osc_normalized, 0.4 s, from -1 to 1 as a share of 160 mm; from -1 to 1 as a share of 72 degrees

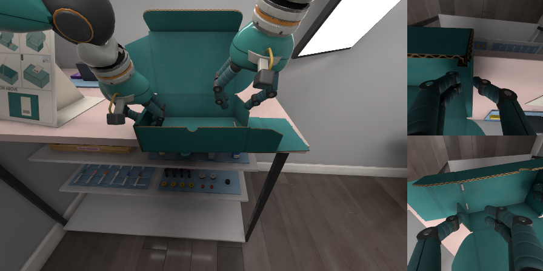R 499 -72 900, 38 13 -92, 6 99 16, 34, tips 0 -26 145, 12 25 146, -12 25 147. L 522 143 837, 42 0 -91, 3 100 1, 3, tips 0 2 143, 12 -19 143, -12 -18 146. Base. Head 0 38. Camera 193 0 1047, 79 0 -62, 0 -100 0

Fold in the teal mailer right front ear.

[-0.198, -0.215, 0.037, 0.196, 0.107, -0.479, 0.46, 0.000, 0.000, 0.000, 0.000, 0.000, 0.000, 0.000, 0.000, 0.000, 0.000, 0.000, 0.000, 0.000, 0.000, 0.000, 1.00, 0.000, 0.006, 0.012, 0.000, 0.000, 0.000, 0.000, 0.000, 0.000, 0.000, 0.000, 0.000, 0.000, 0.000]
